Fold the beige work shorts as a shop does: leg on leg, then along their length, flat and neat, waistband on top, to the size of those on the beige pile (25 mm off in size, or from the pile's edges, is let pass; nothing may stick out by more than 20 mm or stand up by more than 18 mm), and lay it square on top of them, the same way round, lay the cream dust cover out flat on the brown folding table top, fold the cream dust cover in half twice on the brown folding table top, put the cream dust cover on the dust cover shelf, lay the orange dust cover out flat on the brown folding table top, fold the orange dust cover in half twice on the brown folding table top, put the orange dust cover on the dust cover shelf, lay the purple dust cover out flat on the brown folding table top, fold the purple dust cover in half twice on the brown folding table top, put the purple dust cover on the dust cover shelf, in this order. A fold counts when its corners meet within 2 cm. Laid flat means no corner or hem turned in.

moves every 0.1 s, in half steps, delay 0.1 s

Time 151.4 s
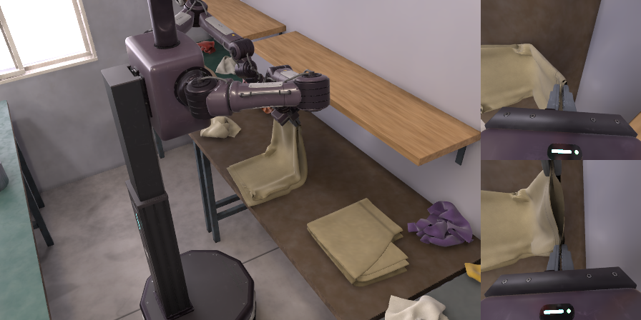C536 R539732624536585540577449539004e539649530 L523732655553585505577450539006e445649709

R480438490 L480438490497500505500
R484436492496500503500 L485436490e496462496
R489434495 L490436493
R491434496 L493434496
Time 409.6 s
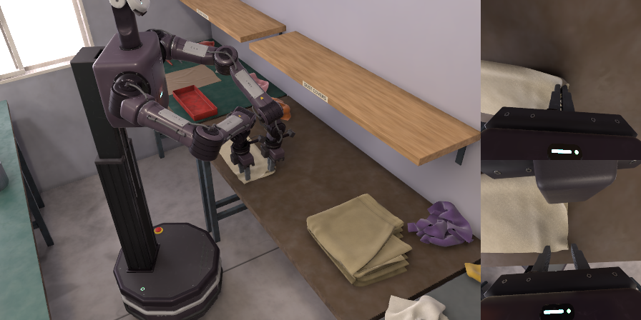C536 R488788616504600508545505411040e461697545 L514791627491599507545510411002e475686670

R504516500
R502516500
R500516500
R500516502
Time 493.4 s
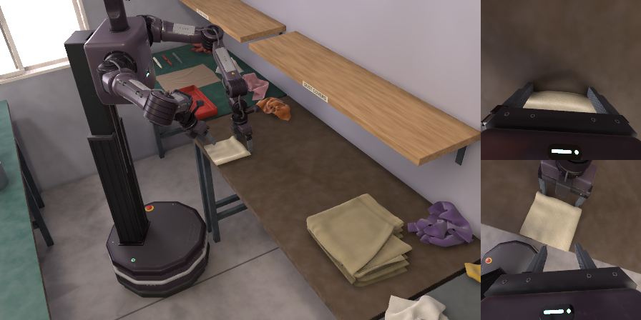C536 R452768651545586523574479436055e427675564 L487794679507600504546500411110e458687735

hold
L494502498
L490500497
L486500495498498502500
L484500495
L484500495
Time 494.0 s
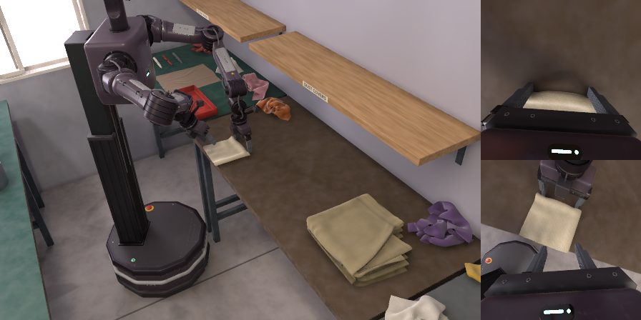C536 R452768651545586523574479436055e427675564 L486794678506600503546500411110e458688735

L484500493500498500500
L484500493500496500500
L484502495
L484500497498498500500
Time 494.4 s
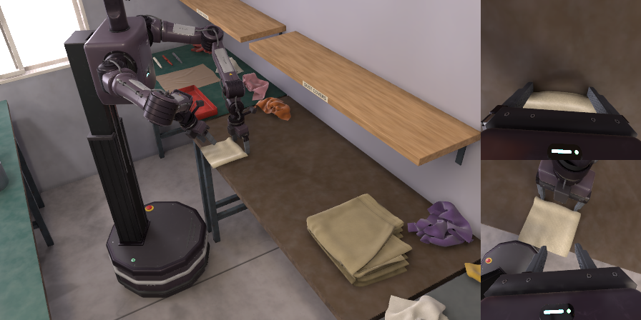C536 R452768651545586523574479436055e427675564 L483794676506600504548500412110e457688735

L482500495
L486500497500498500500
hold
L500492504
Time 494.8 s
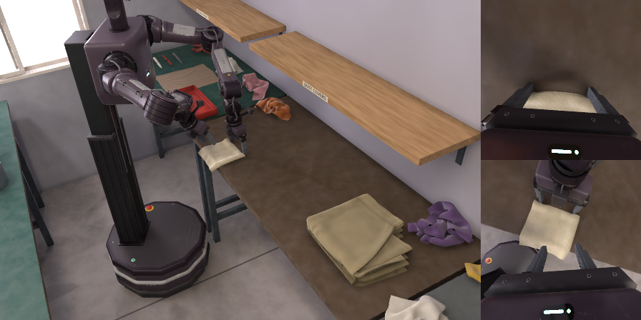C536 R452768651545586523574479436055e427675564 L480794675506600504549500413110e457688735

L504482508498498500495
L504468510500496498500
L499456512502492496490
L493452512502484494500
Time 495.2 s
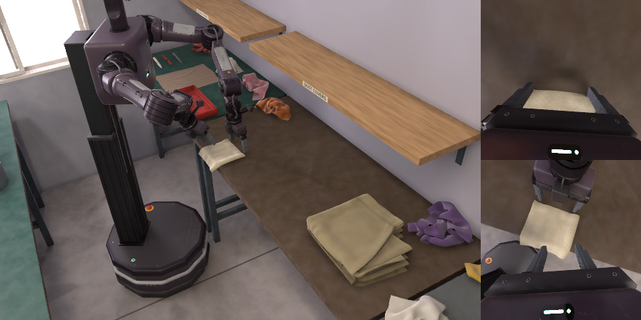C536 R452768651545586523574479436055e427675564 L481789677507600504551500414110e458685738

L489458513502480492500
L489468511502482492500
L490480508502488496500
L496490504500494498500
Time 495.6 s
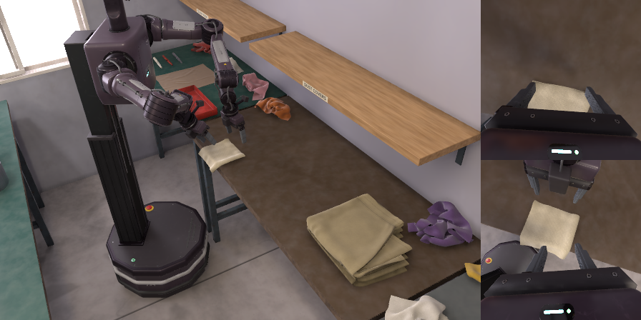C536 R452768651545586523574479436055e427675564 L479781679512599506561497421100e458682741

hold
L498500502
hold
hold
hold
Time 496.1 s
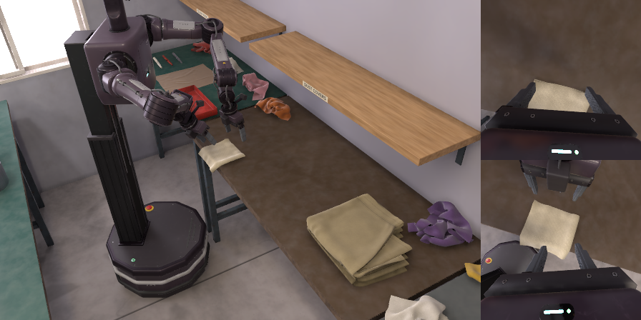C536 R452768651545586523574479436055e427675564 L479781679512599506563497422100e458682741

E494500
E475499
E447498
E416497
E388496
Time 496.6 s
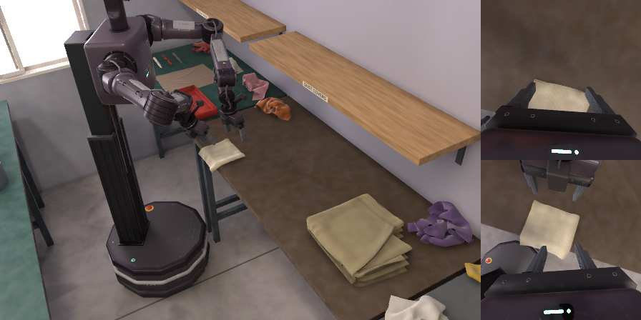C536 R452768651545586523574479436055e427675564 L479781679512599506563497422100e458682741

E366495
E351495
E344495
E346495
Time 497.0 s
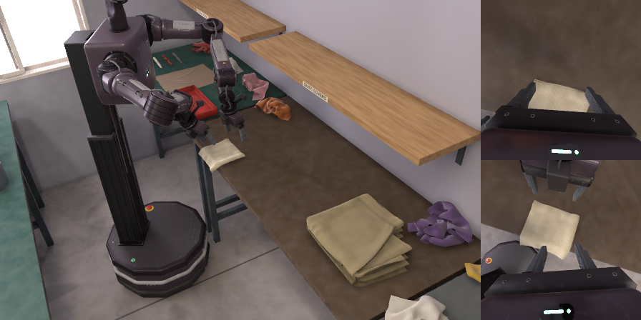C536 R452768651545586523574479436055e427675564 L479781679512599506563497422100e458682741

R499500502 E358495
E378496
E405497
L498498501 E437498
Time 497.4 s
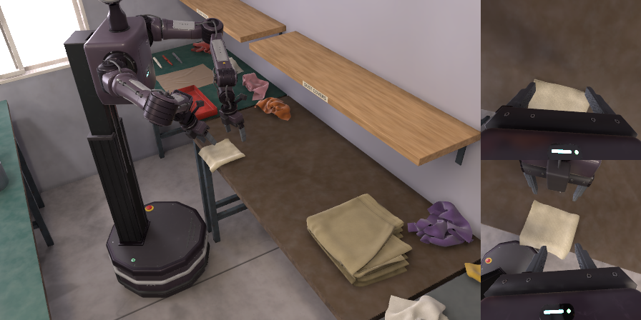C536 R452768651545586523574479436055e427675564 L479781679512599506563497422100e458682741

hold
hold
hold
hold
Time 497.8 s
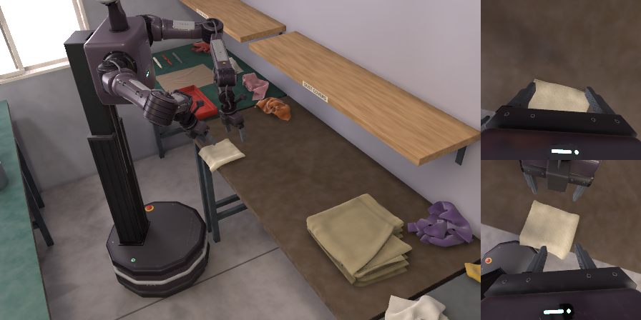C536 R452768651545586523574479436055e427675564 L479781679512599506563497422100e458682741

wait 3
E507500
E525501
E553502
E583503
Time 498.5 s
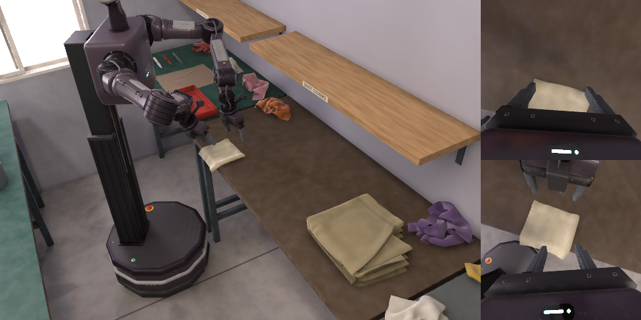C536 R452768651545586523574479436055e427675564 L479781679512599506563497422100e458682741

E612504
E634504
E650505
E656505
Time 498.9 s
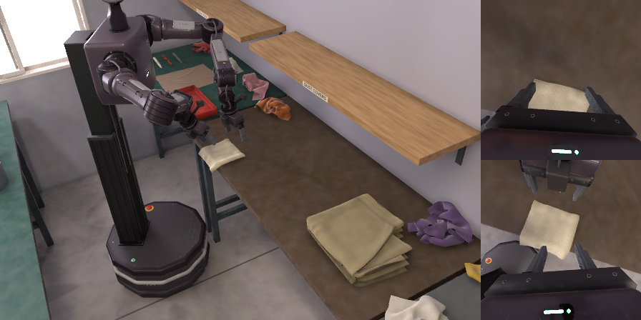C536 R452768651545586523574479436055e427675564 L479781679512599506563497422100e458682741

E653505
E641505
E622504
E595503
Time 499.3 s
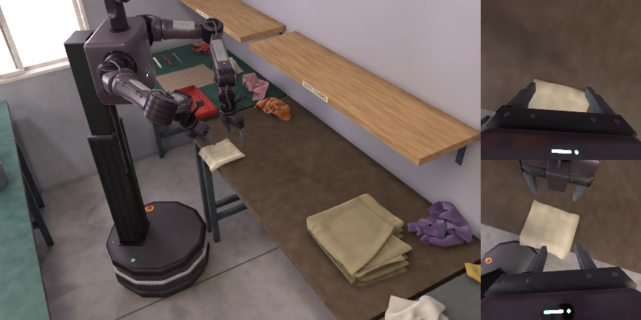C536 R452768651545586523574479436055e427675564 L479781679512599506563497422100e458682741

E563502
hold
hold
hold
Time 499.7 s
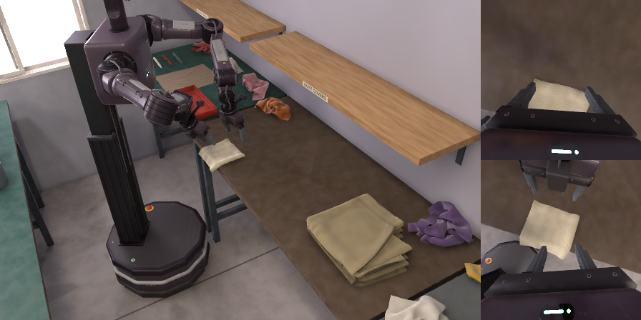C536 R452768651545586523574479436055e427675564 L479781679512599506563497422100e458682741

hold
hold
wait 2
B499498503
B496490512
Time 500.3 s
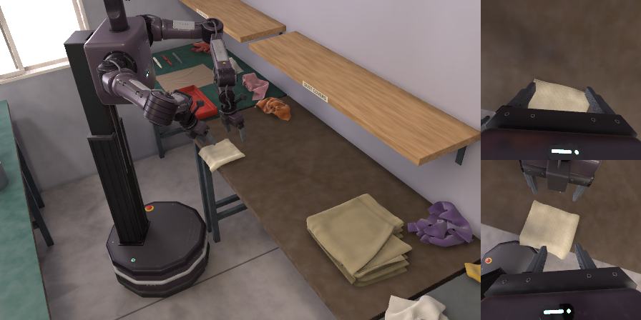C536 R452768651545586523574479436055e427675564 L479781679512599506563497422100e458682741

B492479524
B489469536
B486460546
B483452554
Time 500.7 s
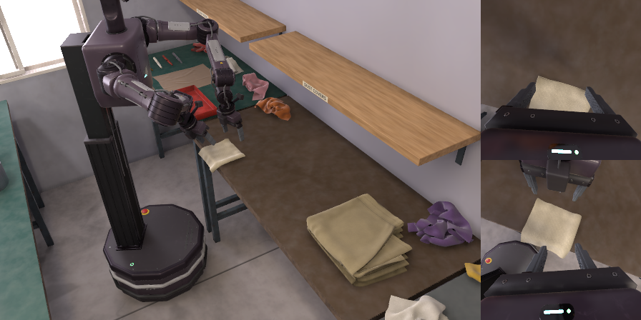C536 R450768649543586526579479442055e434675559 L474781679512599507569497428100e446682738

B481446560
B481443564
B481442566
B482443566
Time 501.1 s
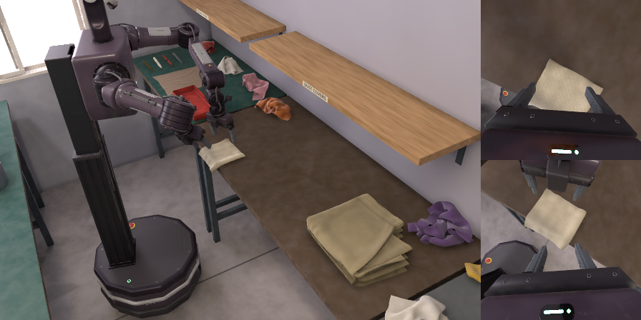C536 R446768642538586533587479456055e443675552 L465781676511599509580497440100e429682731

B483447562
B484452555
B485459547
B488468537
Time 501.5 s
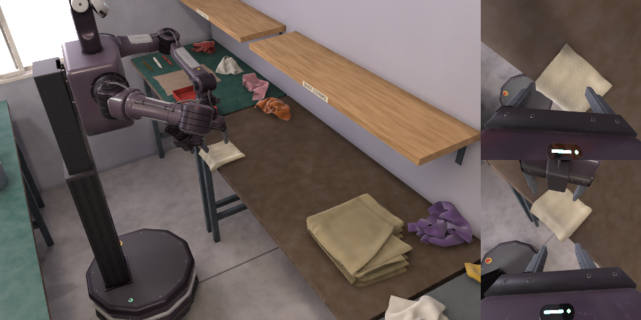C536 R443768634531586540594479473055e458675546 L455781671509599511590497456100e410682719

B492478526
B496489514
hold
hold
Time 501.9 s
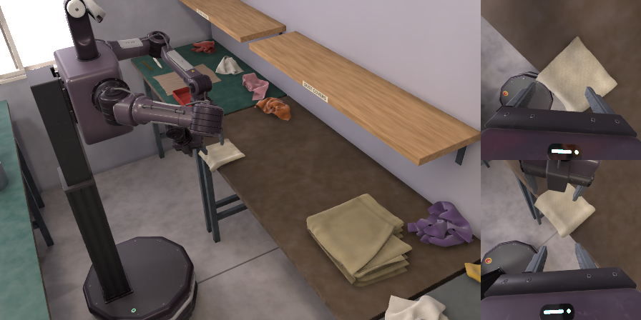C536 R442768631527586543596479481055e464675545 L451781669508599512593497464100e402682712

hold
hold
R497498496500500500500
hold
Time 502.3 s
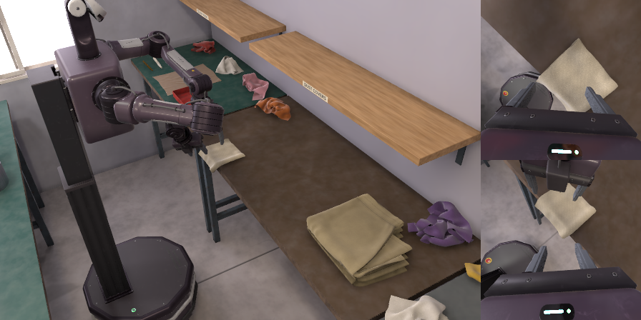C536 R442768632527586542596479482055e464675544 L451781669508599511593497464100e402682712

hold
hold
R497498501
hold
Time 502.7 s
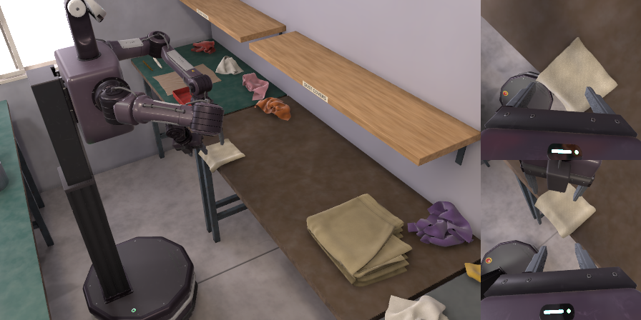C536 R442768632527586542596479482055e464675544 L451781669508599511593497464100e402682712

R500500500501496498500 L495496504500500496500
R505500498500490496500e491506478 L491492509500498491500
R510498498500482491500e486510461 L485486517499496484492
R513500498500476487500e479516449 L481482524499494477500
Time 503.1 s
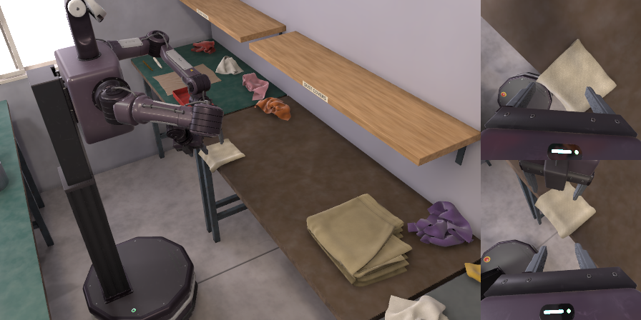C536 R443768631527586544596476487055e462676539 L450780670512599511593492465100e398681717

R516502495502472483505e472514445 L478482525499492472486
R519502494501470480500e471516447 L475484523497492471500
R518502496501470480500e470520453 L475486523495494470493
R514504498502472479500e474518464 L476486521494494472500
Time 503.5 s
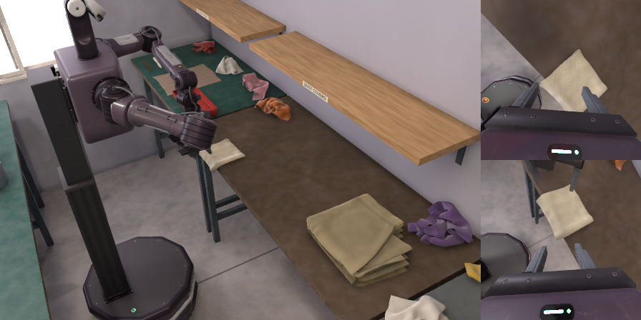C536 R447769630528582550593464507055e456680528 L445776676532594511591472471080e386680728

R513506498501474476500e475520469 L476490517494494472494
R508506497501474476500e478518473 L475494514492494471500
R505506498501474476500 L475496509491496470495
R503506499502476474500e485516485 L475498505490498472500
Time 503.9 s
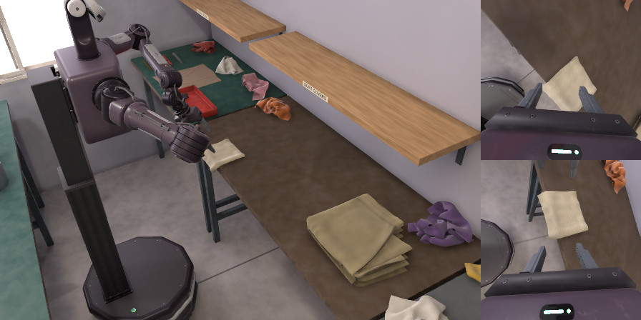C536 R450771630530577557582449525060e451684522 L440774679551585508584451477069e370682737

R498508499505478473500 L477502501487498473500
R496510498505478473500e483526489 L479504498487500473500e425522518
R498510499504480471500e488528494 L479504498486500475497e429532511
R497514496504480471500e493528501 L477508497484500474500e440536503
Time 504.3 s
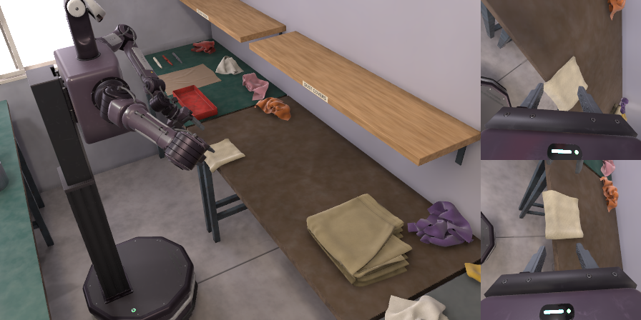C536 R450773630535568564565433536060e448689519 L435775679567574501573434483066e354686741

R496516498504482471500e494530503 L477510497487502473495e452540497
R496518498505484469500e491536504 L475514496487500473500e461546493
R496520498503486468500e494542512 L474518493486498475500e468550488
R496526498501490467500 L472522492488496476500e473556482
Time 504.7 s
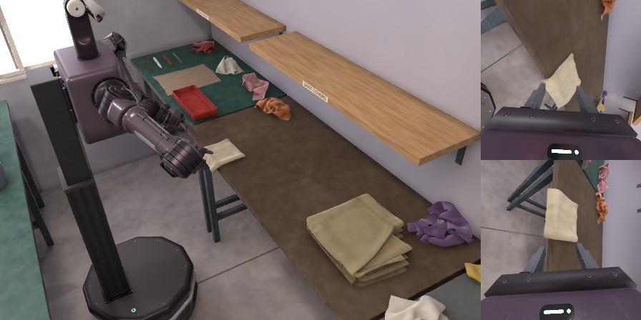C536 R450777629540558571543419541060e446696521 L430778679580560494560420492061e344695740

R492534503502500470500 L475526487494488477500e487572473
R484540510504514475500 L481534481499478481500e502594456
R478544516507526483500 L488540476499472484500e513604441
R475542523509532491500e451612565 L495540475501470485500e510604429
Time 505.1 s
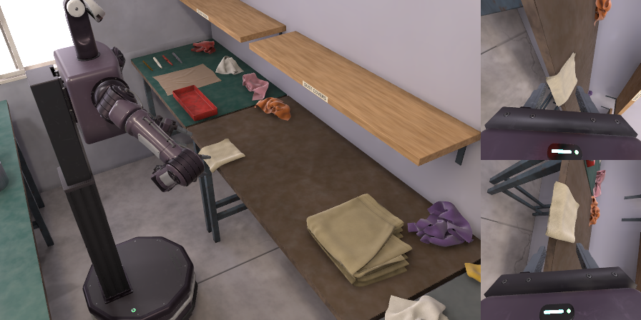C536 R448785631554547570527412538060e444714533 L425785676588547502547412501061e343714731

R475534523511528497500e438594546 L499532477501472489500e502588431
R482524513507520499500e449560528 L498520483501480494500e497556449
R492512507503512499500e471532517 L498510490500490496500e497528471
hold
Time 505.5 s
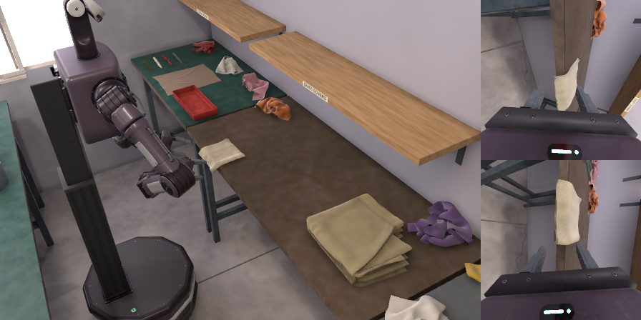C536 R444791635567541562530409528060e434729539 L425791672590541518540409508061e343727720

hold
hold
hold
hold
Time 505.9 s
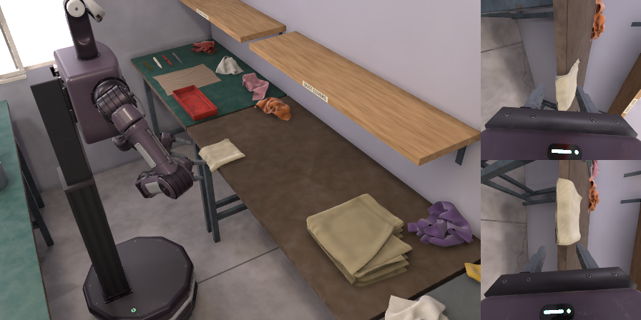C536 R444792635568541561530409528060e434729540 L425791672590540518540409508061e343728720

hold
L499500497
hold
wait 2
R502500501505502496500 L504502500501498494500
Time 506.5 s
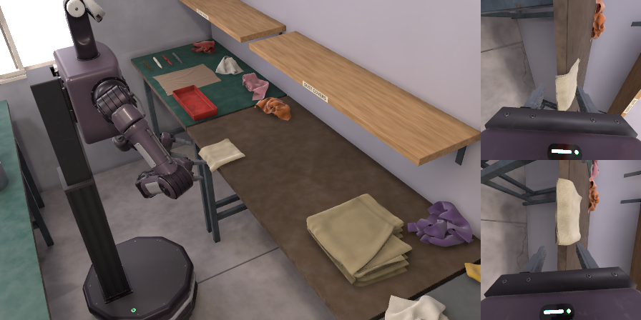C536 R444792635568541561530409528060e434729540 L425791672590540518540409508061e343728720

R504504505510502489506e479516505 L513504500504498488506e496518482
R510508507515502485500e468524506 L520508501505498482500e490524472
R513510509515502483500e464526508 L522510505505498478500e490528463
R514508512514500482500e462526512 L525510504505500478500e491528461
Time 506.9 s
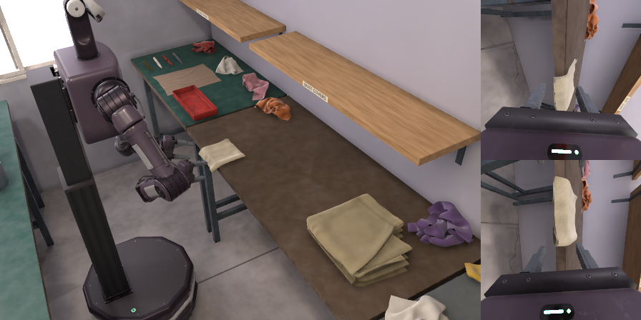C536 R446793636572530563523405520063e430732541 L428793672593530520530405507064e342731716

R515506515513500484500e467524512 L526510502504500479500e492526464
R519504516509502491500e475516509 L525506504502498488500e494520472
R520502517505502496500e482510504 L526504507501498494500e496510482
R522500518 L526502507e500504491
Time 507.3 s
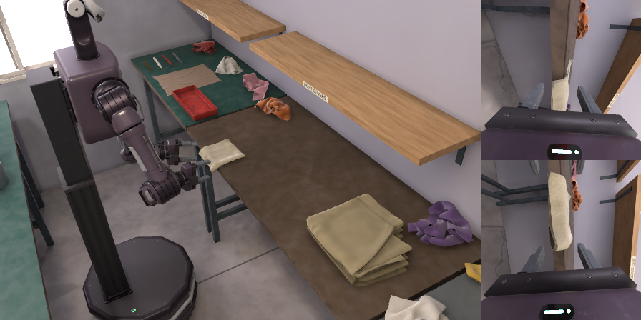C536 R450795640575517564513402511066e422738543 L435795673596517522517402504067e340737707

R522500518 L524500506
R522498518 L522498505
R520500517 L521498504
R516498513 L514498503
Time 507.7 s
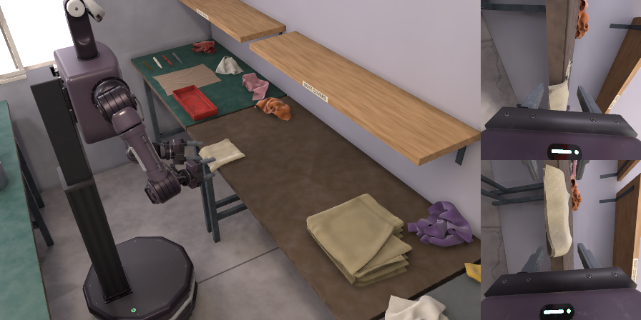C536 R456795644575517564513401511066e423738546 L441795675596517522517402504067e342738706

R507498508 L506498501
R503498504 L502498501
R500498500
R498496499 L498498499
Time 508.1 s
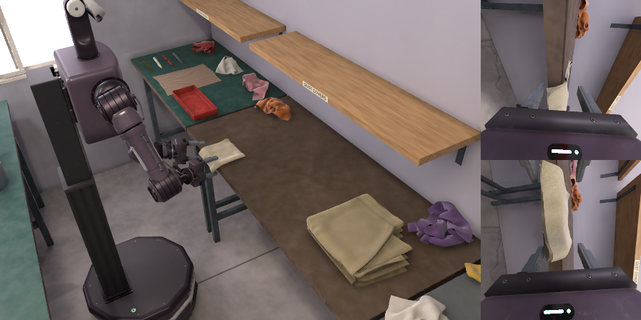C536 R457795646575517564513402511066e423738546 L442795675596517522517402504067e342738707

R498494499 L498494499
R498492499 L498490499
R498490499500500500496 L498490499500500500496
R498490499 L495490497
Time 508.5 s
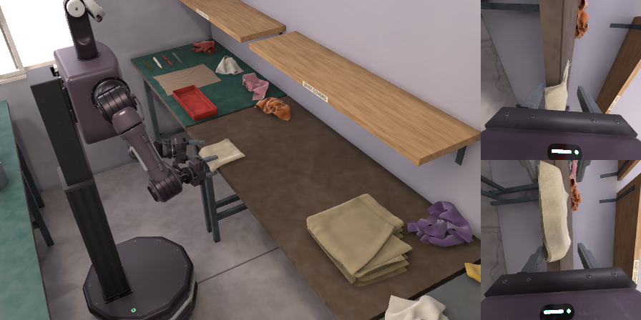C536 R457793646575518564513402511066e424738546 L442794675596518522517402504067e342737707

R496492498500500500493 L493490496500500500493
R496492495 L491492495
R496494495500500500493 L490494497501500498486
R495494497 L492494498
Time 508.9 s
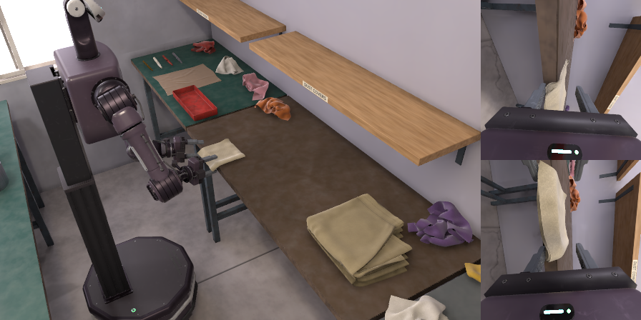C536 R456792645575518564513402512052e424737545 L440792674596517522517402504053e341737708

R495492497501500498492 L495492497500500500492
R497492496 L498490499
R498494499500500500496 L500490500500500500496
R499494502 L504492502
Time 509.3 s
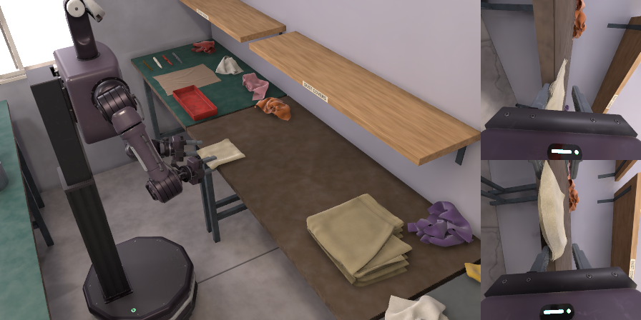C536 R456791645575517564513402511040e424737544 L440790674596517522517402504041e341736709

R501494503 L506494501
L506496501
R502498501
L500500500
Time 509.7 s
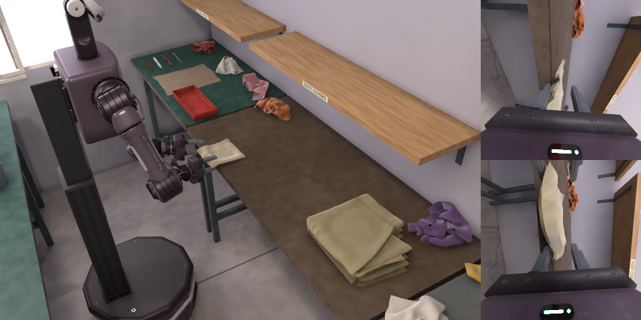C536 R456790645575517564513402511040e425737544 L441790675596517522517402504041e341736709

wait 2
L498498499
R498500499500500500496 L498498499500500500496
R496500498
L496498500
R495498497500500500506 L492498498500500500506
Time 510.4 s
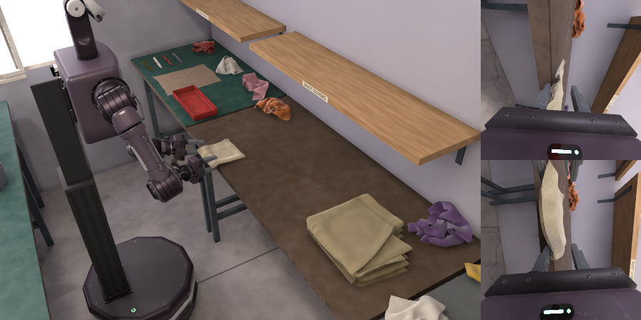C536 R456790645575517564513402511040e424737544 L441790675596517522517402504041e341736709

R494498495 L492500498
R492500494 L492500498
R494500495 L492500498
R496498495 L495498497
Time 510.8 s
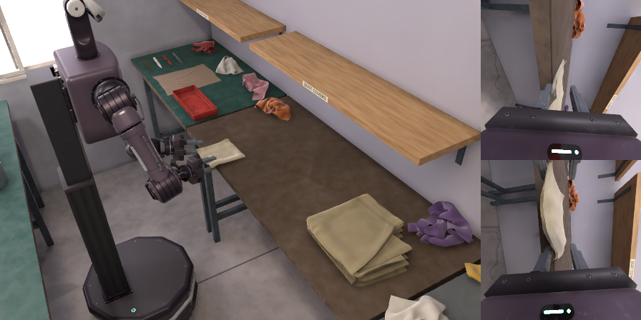C536 R455790644575518564513402512036e424737543 L440790674596518522517402505037e340736709

L496498498
R496500498
R496500498500500500492 L498498499501500498492
R498498499
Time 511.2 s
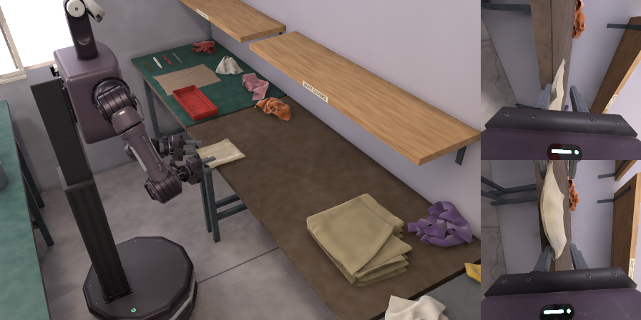C536 R455790644575518564513402512036e424737543 L439790674596517522517402504037e340736709

L498498499
hold
hold
hold
